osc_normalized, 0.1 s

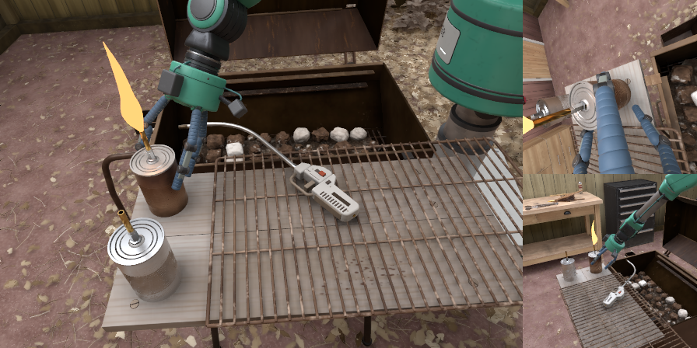R 745 566 219, 28 57 -77, 63 -72 -30, 97. Camera 470 979 675, 16 -68 -72, -98 -17 -5

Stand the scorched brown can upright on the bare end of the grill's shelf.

[0.000, 0.000, 0.000, 0.000, 0.000, 0.000, -0.80]
